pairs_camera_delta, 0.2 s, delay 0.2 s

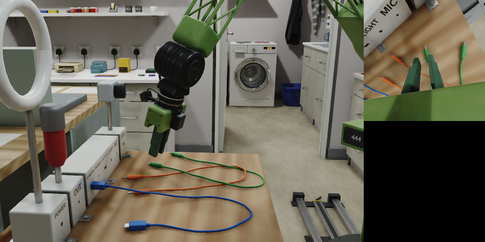R -67 85 952, -25 89 38, 46 -24 86, 19. Camera 369, -1 -97 -26

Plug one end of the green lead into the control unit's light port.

position x=+3 y=-1 z=+6 rotation rx=+0.0 ry=+0.5 rz=+0.1
